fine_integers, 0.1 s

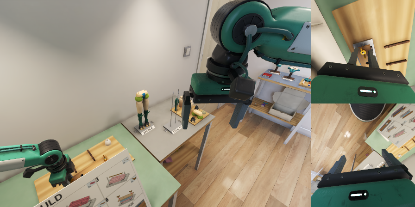R 401 -139 1247, 0 0 -100, 0 100 0, 110. L 480 374 834, 0 0 -100, 96 27 0, 30. Base. Camera 143 -1 1484, 82 -2 -57, -3 -100 0
40051,-13934,124671,-10,-31390,14,11000,47961,37445,83431,-18995,-25021,29,2976,0,0,0

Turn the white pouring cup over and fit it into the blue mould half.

40037,-13937,124675,-10,-31399,11,11000,47960,37500,84785,-19013,-25013,28,2976,2,-2,1
